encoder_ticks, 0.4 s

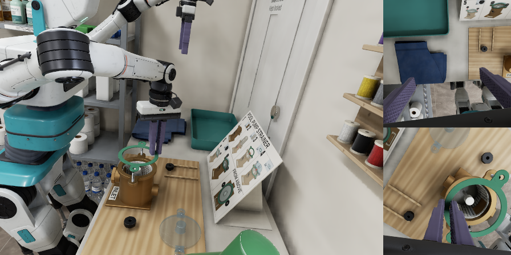R joints 121 33 -116 103 -67 77 -56, 446 -148 188, 0 0 -100, -89 -45 0, 12. L joints 139 21 -117 48 -51 115 -150, 500 240 473, 0 0 -100, 9 -100 0, 128. Torso joints 352. Base. Camera 489 -868 602, 8 91 -40, 99 -3 14
3420,2426,724,3215,1290,2926,1412,12,3629,2289,712,2596,1464,3357,338,128,352,0,0,2048

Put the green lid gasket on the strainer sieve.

3413,2426,720,3219,1283,2917,1427,0,3629,2289,712,2596,1464,3357,338,128,352,0,0,2048
